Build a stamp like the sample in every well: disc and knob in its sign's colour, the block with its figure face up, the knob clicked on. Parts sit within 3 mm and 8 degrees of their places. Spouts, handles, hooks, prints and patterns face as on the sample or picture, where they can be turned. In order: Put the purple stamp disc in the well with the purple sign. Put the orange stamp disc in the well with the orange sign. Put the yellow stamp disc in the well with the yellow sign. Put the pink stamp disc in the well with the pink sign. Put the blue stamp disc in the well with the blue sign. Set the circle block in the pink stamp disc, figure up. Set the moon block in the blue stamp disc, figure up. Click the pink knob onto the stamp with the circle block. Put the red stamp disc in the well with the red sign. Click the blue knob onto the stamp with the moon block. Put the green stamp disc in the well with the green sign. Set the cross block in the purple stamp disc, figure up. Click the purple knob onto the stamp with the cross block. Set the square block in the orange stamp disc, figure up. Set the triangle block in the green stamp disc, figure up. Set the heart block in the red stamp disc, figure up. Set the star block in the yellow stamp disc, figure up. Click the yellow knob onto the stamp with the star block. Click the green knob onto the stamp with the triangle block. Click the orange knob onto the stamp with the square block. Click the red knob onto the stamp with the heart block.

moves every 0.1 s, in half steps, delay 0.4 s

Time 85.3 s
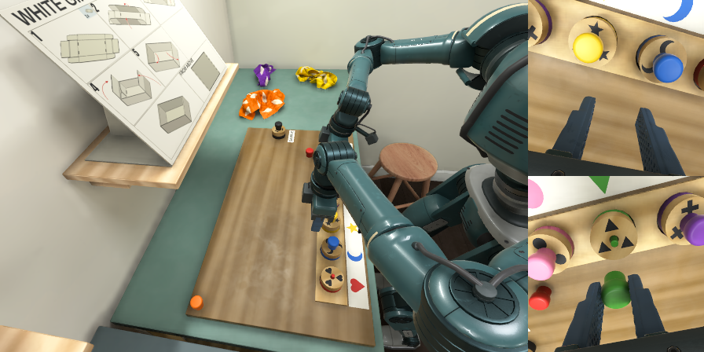C547 R538641392479598504484500401025e577588459 L521641339491600501487500401041e546572267

L407500446502494516500
L405500446502494516500
L407500446502494514500
L407500446500494514500
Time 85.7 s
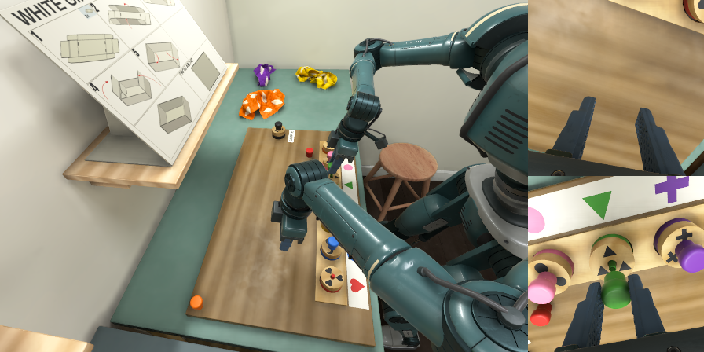C547 R542643389479598504484500401025e577589458 L501641327480598501491500400041e548572262

L407502446500494516500
L407504448500496516500
L409510448500496516500
L419520454500494514500
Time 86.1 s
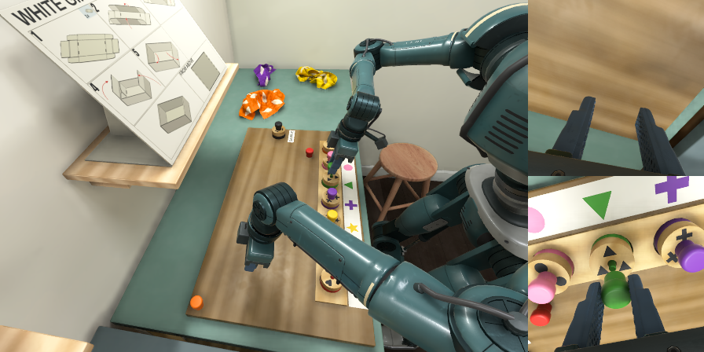C547 R542643389479598504484500401025e577589458 L481641316470595502495500400041e548573262

L433530463500496514500
L456532477500498510500
L478528490500498506500
L494516500
